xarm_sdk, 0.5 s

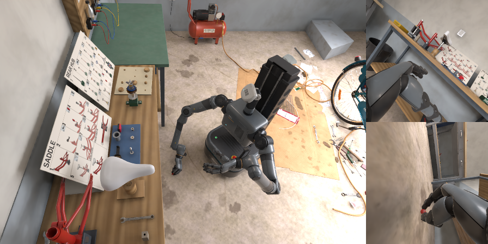R 588 -112 50, 71 3 -71, 20 95 24, 0, tips 16 34 124, 24 58 126, 6 44 67, -13 41 60. L 549 169 741, 39 -91 -16, -92 -38 -8, 96, tips 17 13 122, 29 -106 123, 6 -107 125, -18 -107 121. Base. Camera 1032 486 1754, -38 -47 -79, -83 56 7
right.set_servo_cartesian([587.7, -111.7, 50.0, 161.5, 42.0, 155.7])
right.set_gripper_position(0)
right.move_thumb(15.8, 34.4, 123.7)
right.move_index(24.5, 58.0, 125.6)
right.move_middle(5.6, 43.8, 67.4)
right.move_ring(-13.3, 41.0, 60.2)
left.set_servo_cartesian([549.2, 169.3, 741.3, -152.3, -79.5, -95.1])
left.set_gripper_position(850)
left.move_thumb(16.9, 12.7, 121.9)
left.move_index(29.1, -106.0, 123.5)
left.move_middle(5.6, -106.9, 124.6)
left.move_ring(-18.0, -107.0, 121.0)
base.move(0.0, 0.0, 0.0)

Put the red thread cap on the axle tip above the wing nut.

right.set_servo_cartesian([587.8, -112.6, 100.4, 161.6, 42.0, 155.7])
right.move_thumb(17.6, 39.3, 122.3)
right.move_index(24.4, 52.7, 124.0)
right.move_middle(5.6, 43.8, 67.5)
right.move_ring(-13.4, 40.9, 60.2)
left.set_servo_cartesian([549.2, 169.4, 741.3, -152.5, -79.5, -94.9])
